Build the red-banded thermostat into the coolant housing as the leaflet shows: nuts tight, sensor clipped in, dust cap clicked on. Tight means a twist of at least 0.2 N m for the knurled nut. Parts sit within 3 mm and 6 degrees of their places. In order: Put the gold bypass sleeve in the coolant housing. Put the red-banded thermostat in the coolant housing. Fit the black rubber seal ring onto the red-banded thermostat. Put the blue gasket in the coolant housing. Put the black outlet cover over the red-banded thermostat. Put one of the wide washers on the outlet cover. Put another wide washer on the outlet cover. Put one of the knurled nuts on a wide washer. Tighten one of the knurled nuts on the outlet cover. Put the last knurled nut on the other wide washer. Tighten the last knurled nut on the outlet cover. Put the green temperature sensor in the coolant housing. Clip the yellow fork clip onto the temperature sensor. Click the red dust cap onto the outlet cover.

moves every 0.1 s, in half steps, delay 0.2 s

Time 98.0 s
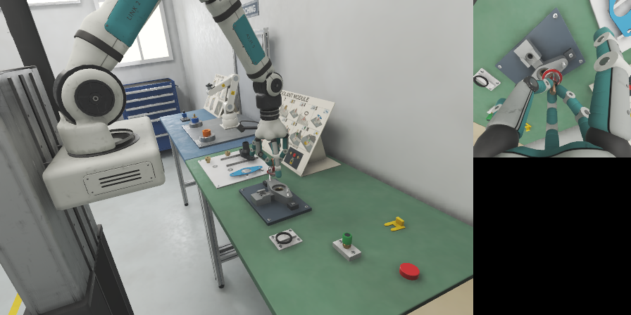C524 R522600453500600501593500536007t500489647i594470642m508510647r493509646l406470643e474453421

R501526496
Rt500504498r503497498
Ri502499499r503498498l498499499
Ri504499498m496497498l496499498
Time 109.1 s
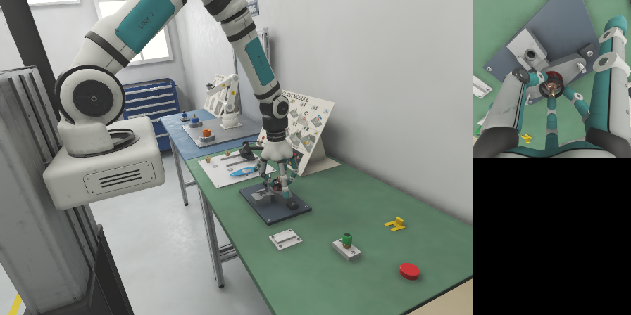C524 R523614452500600501593500537039t500474647i606465635m517522648r483523647l394466635e482462424

R498506496
R500502497m496497498
hold
hold
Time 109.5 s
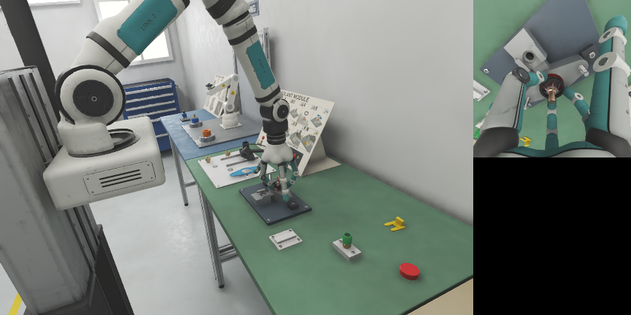C524 R523616452500600501593500537040t500473647i606465635m517522648r483523647l394466635e482463425

hold
Rt500502499i501500499m499498499r502499499
Rt500499500i501500500m501500500r501500500
Rr500501500
Rm500501500r499501500
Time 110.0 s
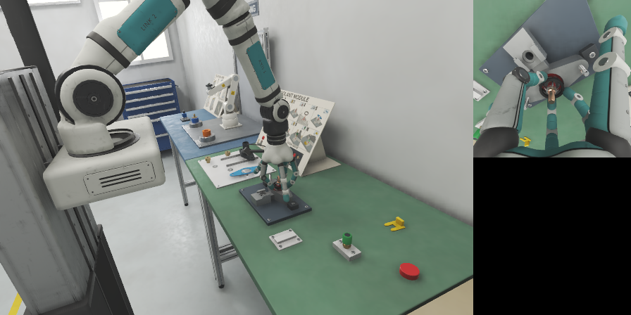C524 R523616452500600501593500537041t500473647i606466636m516523648r482524647l394466635e482463425

Rt500499500i500499500m500501500r499501500
Ri500499500m501502500r499501500
Rt500495500m503505500r497504500
Rt500494499i503499498m504505499l496499497
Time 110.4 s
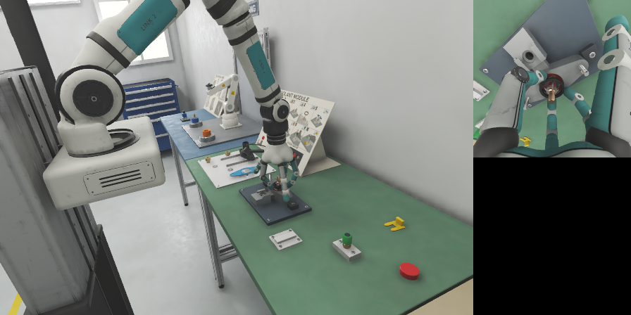C524 R523616452500600501593500537043t500471648i607465635m517524648r481525647l394466635e482463425

Rt500496499i505499496m502503499r499503499l495498495
Ri505499495r500500499l495498495
R498494499t500499500i504499496r501500500l497499497
R497476500t500496500m503503500r498503500l498499498
